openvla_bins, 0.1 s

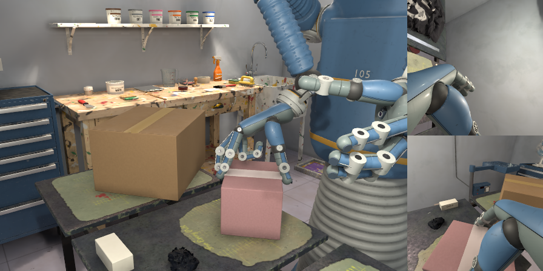R 139 109 942, -8 99 -13, -98 -6 19, 154, tips 26 -16 197, 42 166 199, 11 164 200, -18 65 101. L 211 -40 575, -99 -3 -14, -8 -66 75, 154, tips 26 17 196, 37 -167 199, 7 -168 200, -22 -169 194. Camera 524, 0 -95 -30

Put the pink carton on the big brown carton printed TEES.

128 128 128 128 128 128 229 128 128 128 128 128 128 128 128 128 128 129 127 128 128 128 128 128 128 255 128 128 128 128 128 128 128 128 128 128 128 128
